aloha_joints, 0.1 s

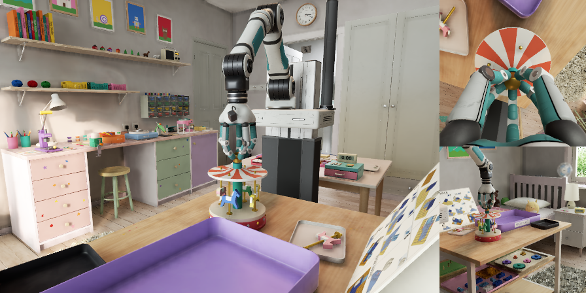R joints -11 41 88 1 52 131, 632 122 211, 0 0 -100, -49 -87 0, 22, tips 0 -19 146, 18 -6 146, 11 15 146, -11 16 147, -19 -6 146. Torso joints 702. Base. Camera 1311 545 362, -80 -58 -16, -58 81 -1
[-0.200, 0.707, 1.534, 0.010, 0.913, 2.280, 0.14, 0.000, -0.019, 0.146, 0.018, -0.006, 0.146, 0.011, 0.015, 0.146, -0.011, 0.016, 0.147, -0.019, -0.006, 0.146, 0.702, 0.000, 0.000, 0.000]

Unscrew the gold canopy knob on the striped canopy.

[-0.200, 0.710, 1.534, 0.007, 0.912, 1.820, 0.15, 0.000, 0.013, 0.123, -0.022, 0.006, 0.110, -0.013, -0.018, 0.111, 0.014, -0.020, 0.108, 0.022, 0.007, 0.109, 0.701, 0.000, 0.000, 0.000]
